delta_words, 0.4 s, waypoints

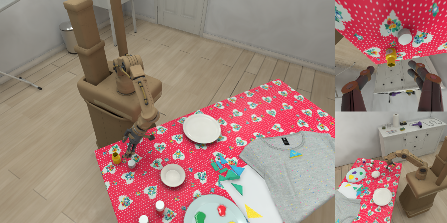R -171 785 508, -52 85 -13, 24 0 -97, 67, tips 0 -41 123, 10 40 123, -10 40 123. Camera 879, 1 73 68, 100 -2 0

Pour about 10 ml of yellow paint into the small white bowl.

R left 6 down 10 near 1 tipaway 0 close 8t500504500i500495500m500495500
